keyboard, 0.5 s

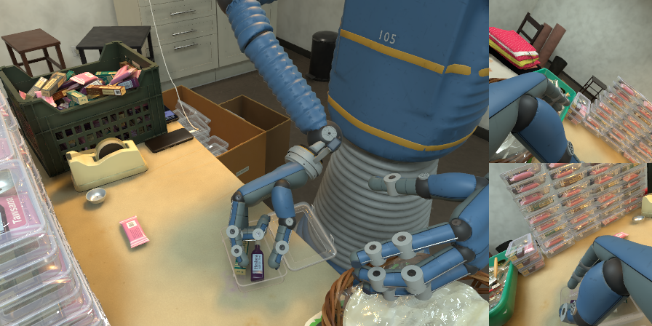R 28 639 520, -5 63 -77, -100 0 7, 19, tips 26 42 198, 28 107 200, 11 68 116, -18 65 106. L 210 442 435, -85 40 35, 36 -4 93, 154, tips 26 17 196, 37 -167 199, 7 -168 200, -22 -169 194. Camera 703, 0 60 80, 100 0 0

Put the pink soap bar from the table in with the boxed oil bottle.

R> a89 r21 w37 i6 q10 j1 x1 middle 0 1 2
